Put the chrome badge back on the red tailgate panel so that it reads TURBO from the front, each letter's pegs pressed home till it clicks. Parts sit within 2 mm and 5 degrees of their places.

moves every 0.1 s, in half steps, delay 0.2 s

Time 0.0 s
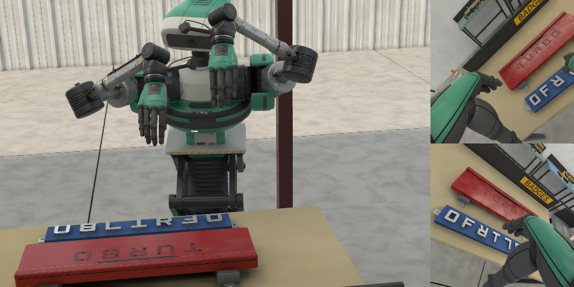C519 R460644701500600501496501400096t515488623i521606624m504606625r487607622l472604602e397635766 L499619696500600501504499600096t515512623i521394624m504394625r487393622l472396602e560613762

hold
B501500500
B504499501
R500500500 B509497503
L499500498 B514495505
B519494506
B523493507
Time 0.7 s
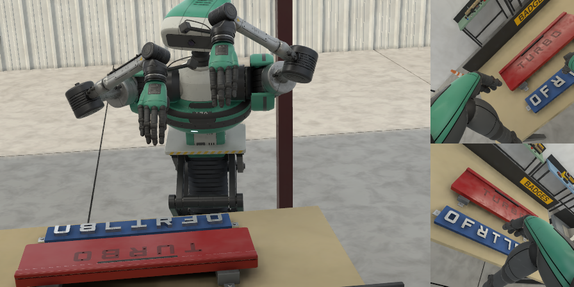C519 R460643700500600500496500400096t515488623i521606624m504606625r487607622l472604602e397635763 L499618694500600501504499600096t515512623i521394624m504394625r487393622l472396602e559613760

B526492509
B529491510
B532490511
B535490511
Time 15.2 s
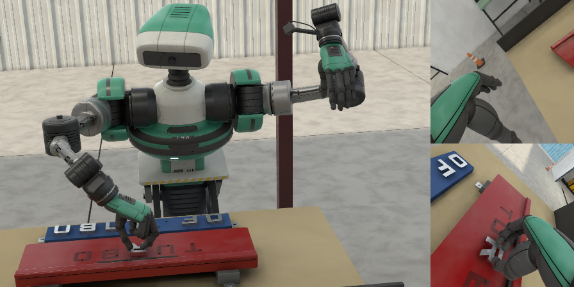C519 R450682615501600498600499509020t516528624i523566625m506560622r490543556l478542551e395638687 L569618679500600501490499599096t515512623i521394624m504394625r487393622l472396602e595630755

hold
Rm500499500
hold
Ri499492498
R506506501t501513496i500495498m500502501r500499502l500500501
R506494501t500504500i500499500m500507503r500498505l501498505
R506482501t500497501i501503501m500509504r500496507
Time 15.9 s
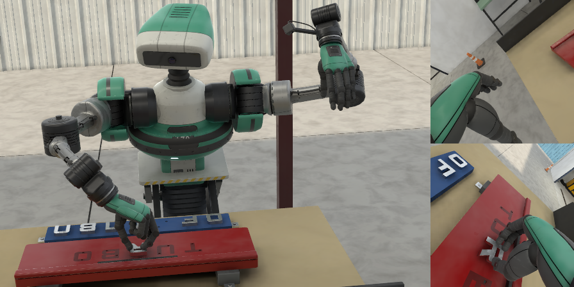C519 R450682615502600497600498509020t515528623i523566625m506559622r490543556l478542551e395638687 L569618680500600501490499599096t515512623i521394624m504394625r487393622l472396602e596630755

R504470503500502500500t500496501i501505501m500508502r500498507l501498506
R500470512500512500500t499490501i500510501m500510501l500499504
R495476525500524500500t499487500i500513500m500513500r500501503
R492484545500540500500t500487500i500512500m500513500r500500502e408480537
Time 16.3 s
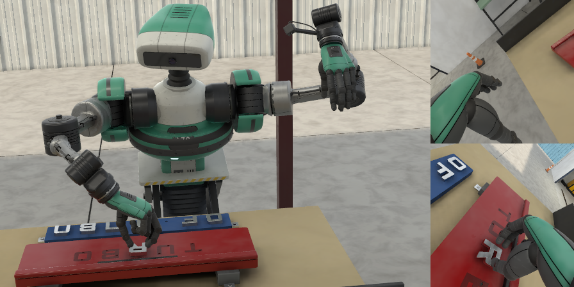C519 R451679616501600498600499508030t515525624i524569626m506569625r490540564l479539558e393637688 L570619679500600501490499599096t515512623i521394624m504394625r487393622l472396602e596630755

R490490564502552500500e392478555
R489496582502564500500e390474569
R490498594502572498500e401474576
R492502604502578498500e416472578
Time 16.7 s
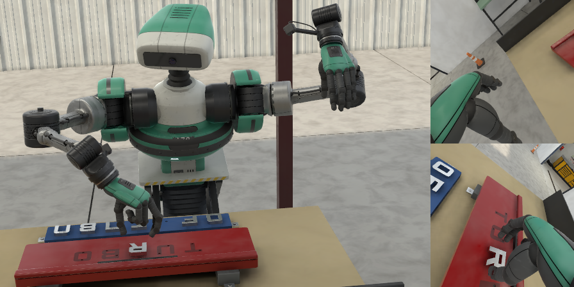C519 R449676625500600498597500477057t515511625i524582626m506583625r490540566l478539559e373632698 L569619679500600501490499599096t515512623i521394624m504394625r487393622l472396602e595630754

R492508608504580497500e435478569 L500500502
R494512606504582497500e453486557
R492518602504582497500e471492540
R492524592504578497500
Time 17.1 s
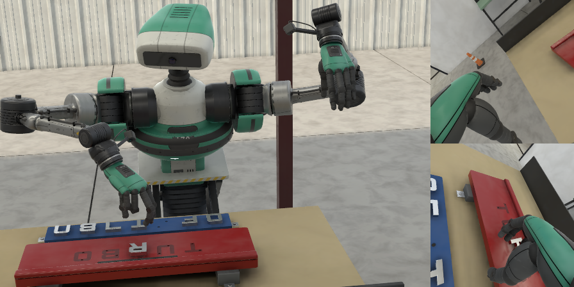C519 R446677646500600498571499430058t515510625i524583626m506584625r490540566l478539559e358628713 L569618680500600501490499599096t515512623i521394624m504394625r487393622l472396602e595630754

R491528582504572499500
R494532561502558500500
R497532539502544502500
R498524518502526502500
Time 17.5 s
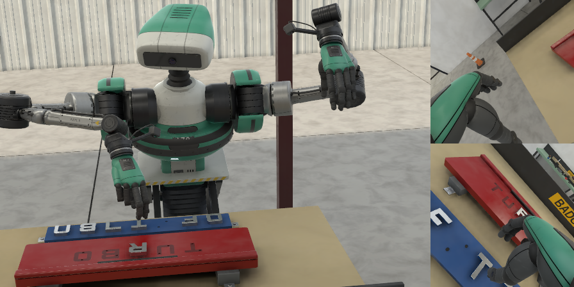C519 R445682664501600499526499403058t515510625i524583626m506584625r490540566l478539559e356628716 L569618679500600501490499599096t515512623i521394624m504394625r487393622l472396602e595630754

hold
hold
R500500500
hold
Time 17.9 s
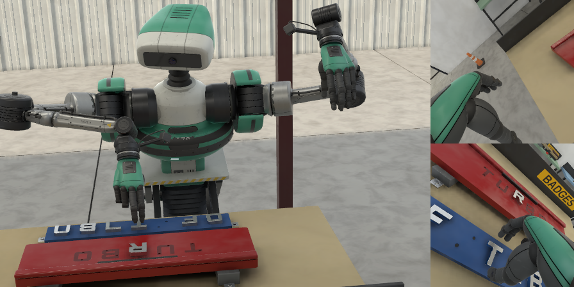C519 R444686667501600499510499401058t515510625i524583626m506584625r490540566l478539559e358628714 L570618679500600501490499599096t515512623i521394624m504394625r487393622l472396602e595630754

R500510500
R500520502502500502500
R500526502
R500526502e505500493
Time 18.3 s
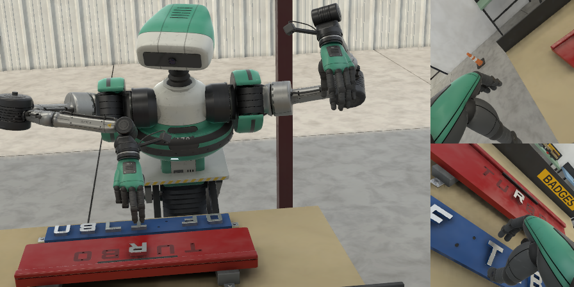C519 R444686667500600500511500401058t515510625i524583626m506584625r490540566l478539559e358628713 L569618679500600501490499599096t515512623i521394624m504394625r487393622l472396602e595630754

R500520502
R500512500t500502500i500499500m500499500
Rt500507500i500494500m500493500
R498504500t500512500i500488500m500488500
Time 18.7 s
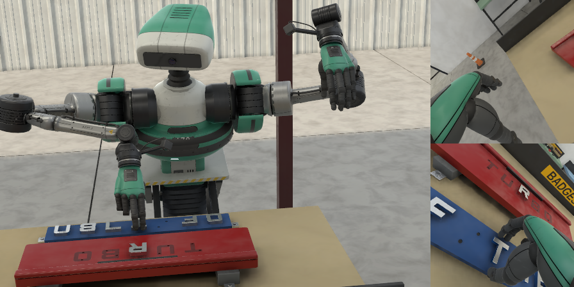C519 R444691667500600501511501401058t515510625i524583626m506584625r490540566l478539559e359629712 L570618679500600501490499599096t515512623i521394624m504394625r487393622l472396602e595630754

Rt500511500i500488500m500488500
Rt500511500i500494500m500491500
R500502502t500504499i499496499m500497499r500500499
Rt501514497i499493498m500494497r500500497l500501498
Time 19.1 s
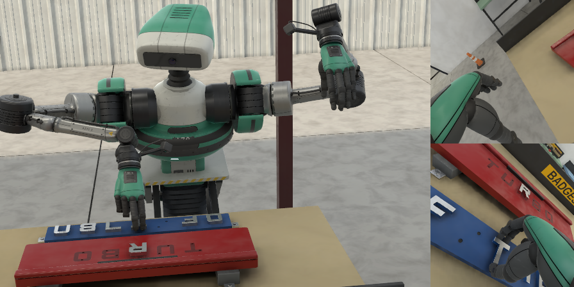C519 R444692667500600500511500401043t515518625i524575626m506575626r490540566l478539559e359629712 L570618679500600501490499599096t515512623i521394624m504394625r487393622l472396602e595630754

Rt502522494i498488497m499490496l501500497
Rt502523494m499489496r500500497l501501497
Rt502523494i499486497m499487496r500500497l501501498
R500498502m500487497r500500497l501501498
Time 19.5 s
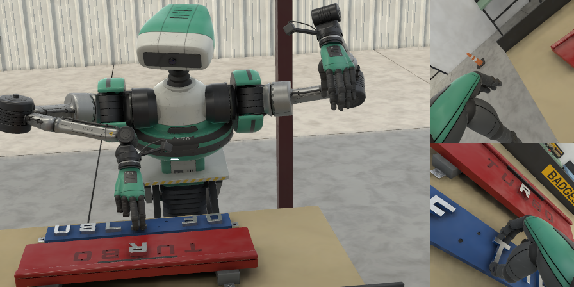C519 R444692667500600501511501401041t515519624i523575625m506575625r490540563l479539556e359629712 L569618679500600501490499599096t515512623i521394624m504394625r487393622l472396602e595630754

R500492502r500500497l500500498
R500484502
R500474502r500501497l500500498
R504468497
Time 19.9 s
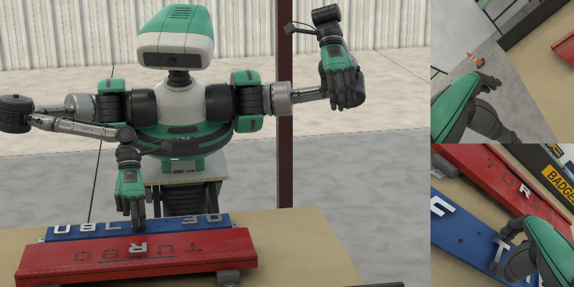C519 R444691667500600501511501401041t515519624i524575625m506575625r490540560l479540554e359629712 L569619679500600501490499599096t515512623i521394624m504394625r487393622l472396602e595630754

R509466489
R524464469r499501498l500501498
R539462448
R557464430e564468449
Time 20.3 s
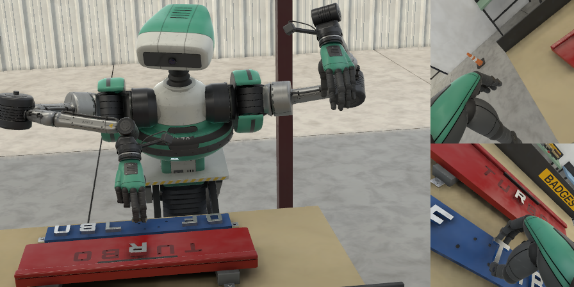C519 R446684665500600501511501401041t515519624i524574625m506574625r490541557l479541552e361626711 L569618680500600501490499599096t515512623i521394624m504394625r487393622l472396602e595630754

R566470419r500502499l500501500e573470446
R571476412
R571482410
R572488408
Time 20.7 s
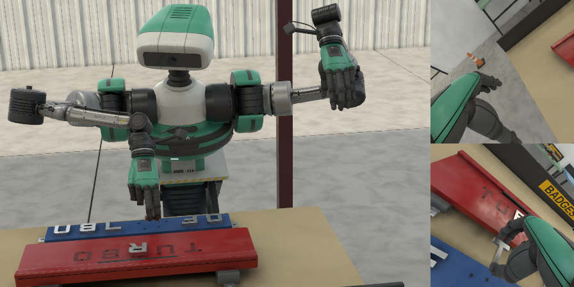C519 R459678649499600501511501401041t515519624i524574625m506574625r490543556l478542551e375621700 L570618679500600501490499599096t515512623i521394624m504394625r487393622l472396602e595630754

R572492408e589500458
R569498412e588506464
R562504421e585510470
R548512439
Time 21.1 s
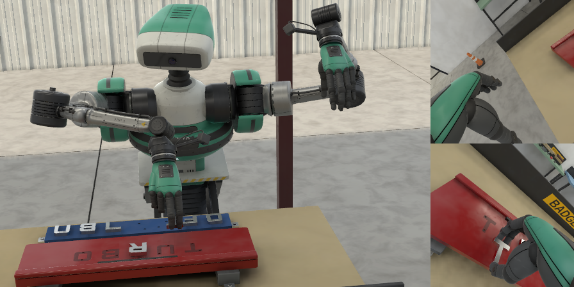C519 R474676630499600502511502401041t515519624i524574625m506574625r490543556l478542551e393621691 L569618679500600501490499599096t515512623i521394624m504394625r487393622l472396602e595630754

R533516457
R515516478
hold
R500502498
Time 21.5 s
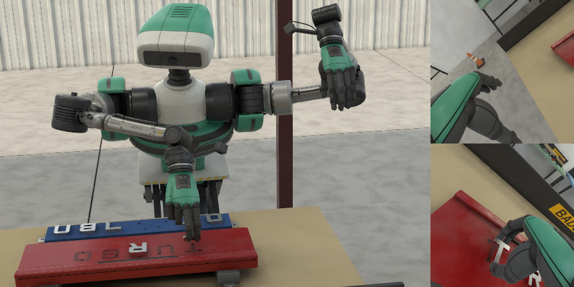C519 R481679621499600501511501401041t515519624i524574625m506574625r490543556l478542551e403623688 L570619679500600501490499599096t515512623i521394624m504394625r487393622l472396602e596630755

hold
hold
R500504500498500500500
R500510498498498500500
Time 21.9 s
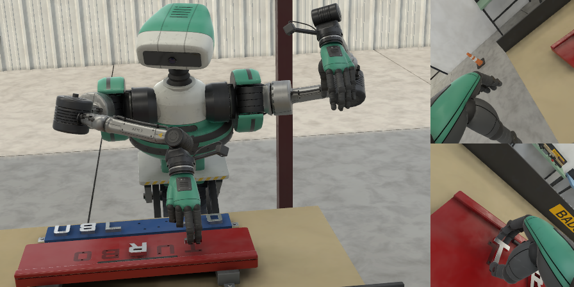C519 R481679621499600501511501401041t515519624i524574625m506574625r490543556l478542551e404624688 L569618679500600501490499599096t515512623i521394624m504394625r487393622l472396602e596630755

R498514498
R498514498
R500512500
R500510500
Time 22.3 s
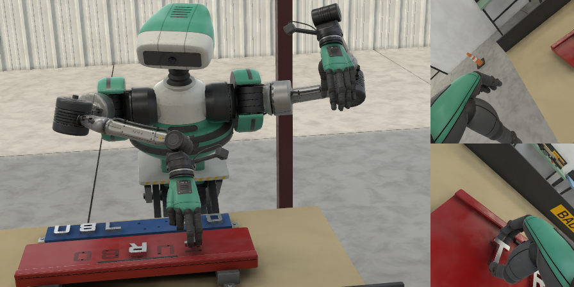C519 R481682620499600500512500401041t515519624i524574625m506574625r490543556l478542551e404625687 L569618679500600501490499599096t515512623i521394624m504394625r487393622l472396602e596630755

R500508500
R500508500
R500506502
R500504502
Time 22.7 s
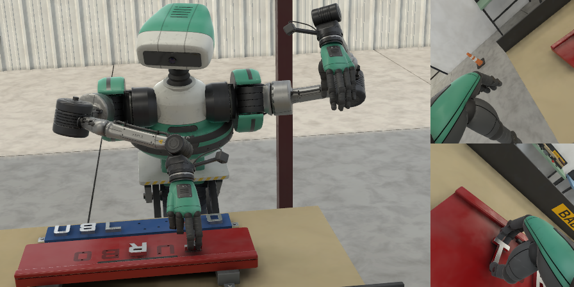C519 R481684620499600500511500401041t515519624i524574625m506574625r490543556l478542551e404626687 L570618679500600501490499599096t515512623i521394624m504394625r487393622l472396602e596630755

hold
hold
R500498500t501521495i498488498m500489497
R500496500t500510499i499495500m500495499
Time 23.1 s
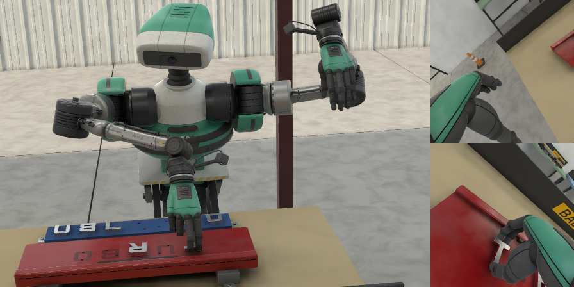C519 R481685620499600500511500401041t515519624i524574625m506574625r490543556l478542551e404626687 L569618679500600501490499599096t515512623i521394624m504394625r487393622l472396602e596630755

Rt500499500i501500500m500501500
Ri501501500
Rt500499500i500502500m500502500
Rt500499500i500502500m500502500
R500494502t500497500i500504500m500504500
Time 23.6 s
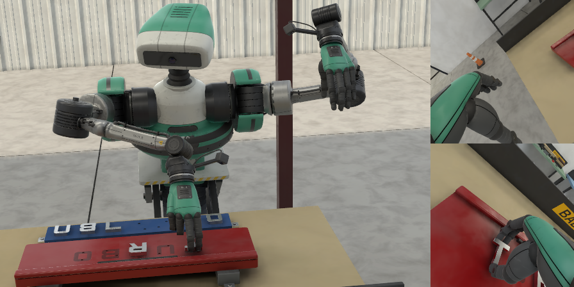C519 R481684620499600500511500401044t515517624i525576626m507576626r490543556l478542551e404626687 L570618679500600501490499599096t515512623i521394624m504394625r487393622l472396602e596630755

R500488500t500495500i500505500m500505500r500498504l501498503
R498476500t500496500r500499504l500499503
R498470502t500499500i499501500m500501500r500498507l500499504
R502470514t500498500i499502500m500502500l500499502e499480504
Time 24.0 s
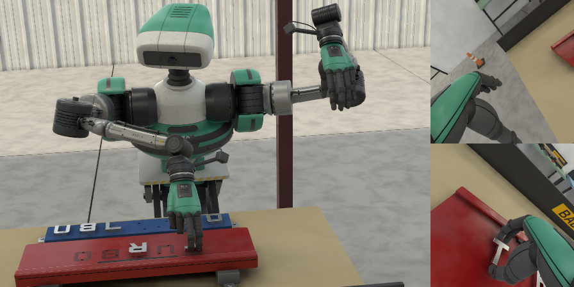C519 R481683620499600500511500401053t515513624i524581626m507581626r490542558l478541553e404625687 L570618679500600501490499599096t515512623i521394624m504394625r487393622l472396602e596630755

R508478527r500500503l500500502
R513486549r500500502l501498503
R518488570r500500502
R522494590r500500502l501499503e491480507
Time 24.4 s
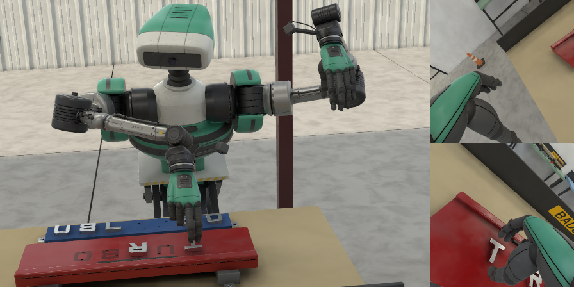C519 R482678624499600500511500401057t515511624i523583626m507583626r490541563l478540556e402622688 L570619679500600501490499599096t515512623i521394624m504394625r487393622l472396602e595630754

R525496598e497480506
R526504599r500500501e503482506
R526506599502502500500e507482505
R524514602
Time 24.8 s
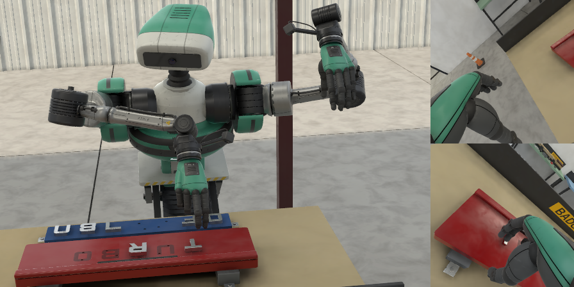C519 R487677642499600499511499401058t515510624i523583626m507583626r490541566l479539559e401618690 L569618679500600501490499599096t515512623i521394624m504394625r487393622l472396602e595630754

R524518600
R524522590
R520528576502500500500e524498497
R513530555
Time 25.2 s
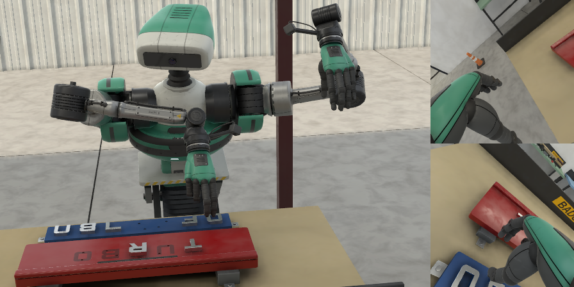C519 R491679660500600499510499401058t515510624i523583626m507583626r490541566l479539559e403616690 L570618679500600501490499599096t515512623i521394624m504394625r487393622l472396602e595630754

R506528531
R504520514
hold
hold
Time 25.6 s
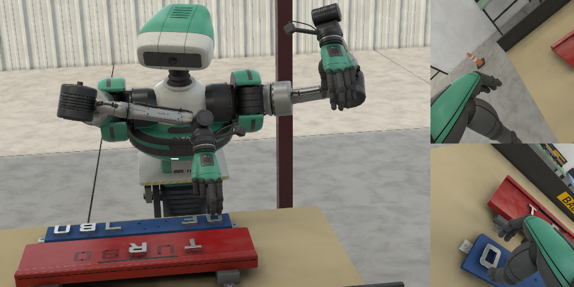C519 R494685672500600500510500401058t515510624i523583626m507583626r490541566l479539559e408617689 L570618679500600501490499599096t515512623i521394624m504394625r487393622l472396602e595630754

hold
R496510501
R494522501
R496526501
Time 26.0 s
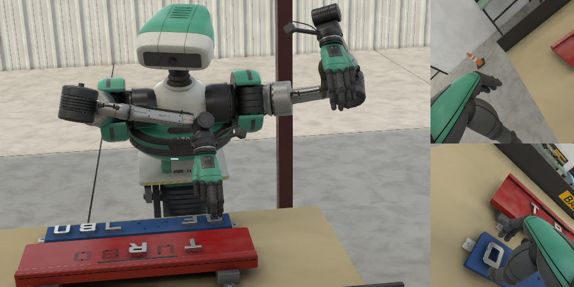C519 R494686672500600500510500401058t515510624i523583626m507583626r490541566l479539559e408618689 L570618679500600501490499599096t515512623i521394624m504394625r487393622l472396602e595630754

R498522500
R500516500
R500512500t500503500i500498500m500497500
Rt500508500i500492500m500491500
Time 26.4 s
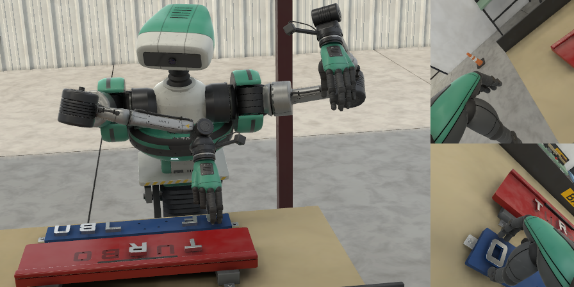C519 R493691672500600500510500401058t515510624i523583626m507583626r490541566l479539559e408620688 L570618679500600501490499599096t515512623i521394624m504394625r487393622l472396602e595630754

R500502500t500512500i500489500m500488500
Rt500511500i500488500m500487500
R500500502t500499500i500494500m500499500
Rt501508499i500496499m499496498r500500499l500500499
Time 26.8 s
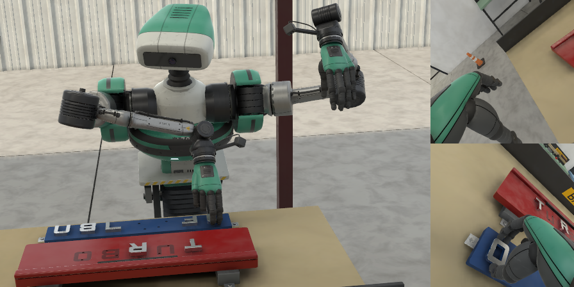C519 R493692672500600500510500401043t515517625i524575626m507575626r490541566l479539559e408621688 L570618679500600501490499599096t515512623i521394624m504394625r487393622l472396602e595630754

Rt501518496i499493498m499492496r500500497l500500497
Rt502524494i499490497m499489496l501500497
Ri499489498r500500497
Rt502523494i499486497m500486496r500500497l501501497
Rt502523495
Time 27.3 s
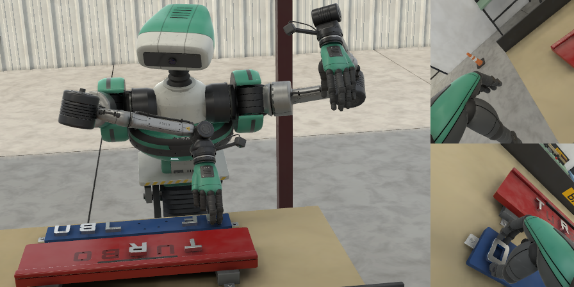C519 R493692672500600500510500401041t515519624i524575626m506574625r490540564l479539557e408621688 L570618679500600501490499599096t515512623i521394624m504394625r487393622l472396602e595630754

Rr500500497l500500498
Rr500500497l500500498
hold
Rr500501497l500501498
